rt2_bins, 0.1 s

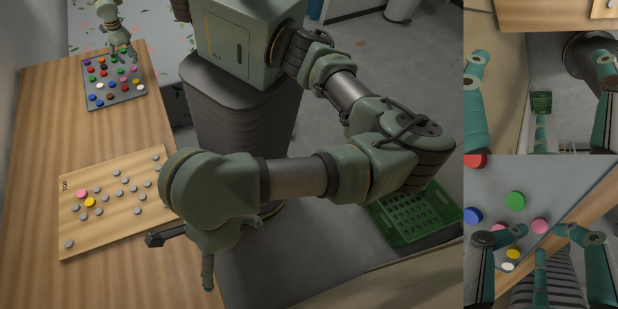R 152 -568 846, 0 0 -100, -95 32 0, 41, tips 0 -28 146, 24 14 146, -25 14 146. L 496 329 1078, 0 0 -100, 0 -100 0, 142, tips 0 82 147, 71 -41 147, -71 -41 147. Base. Camera 557 441 1574, -37 -37 -85, -66 75 -4

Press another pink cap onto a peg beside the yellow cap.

0 128 128 128 128 128 128 182 128 128 128 128 128 128 128 128 128 128 128 128 128 128 128 0 128 128 128 128 128 128 128 128 128 128 128 128
